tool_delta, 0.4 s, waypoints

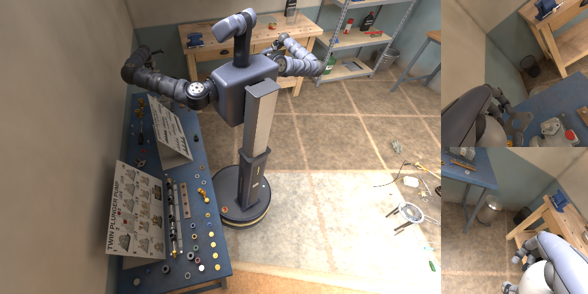R 292 819 1449, 1 100 0, -86 0 51, 18, tips 15 24 124, 15 70 125, 6 43 74, -10 41 66, -21 39 59. L -474 766 1305, 2 100 2, 32 1 -95, 18, tips 17 -24 107, 17 -69 108, 6 -45 63, -10 -43 56, -22 -42 51. Base. Camera 1860, -3 77 63, 100 4 0

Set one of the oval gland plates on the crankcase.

R500500500500500500501t500500500i500499500m500500500r500500500l501500500 L508469597501500504485t501496499i501504499m500500500r500500500l500500500 B500500500
